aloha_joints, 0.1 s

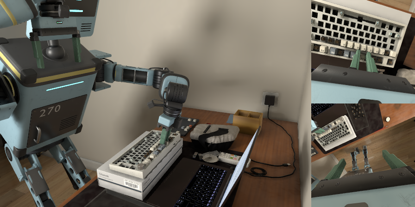R joints 157 32 -78 95 -53 115 -105, 400 -149 1216, 1 0 -100, 0 -100 0, 110. L joints 112 31 -81 82 -85 101 -118, 536 172 869, -25 -5 -97, -18 98 0, 18. Torso joints 360. Base. Camera 1073 -561 1319, -59 75 -31, 79 61 -2
[1.958, 0.542, -1.407, 1.436, -1.475, 1.767, -2.051, 0.16, 2.746, 0.559, -1.359, 1.656, -0.925, 2.015, -1.832, 1.00, 0.360, 0.000, 0.000, 0.000]

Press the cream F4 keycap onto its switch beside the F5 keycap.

[1.959, 0.542, -1.407, 1.435, -1.475, 1.768, -2.051, 0.16, 2.746, 0.558, -1.359, 1.656, -0.925, 2.015, -1.832, 1.00, 0.360, 0.000, 0.000, 0.000]
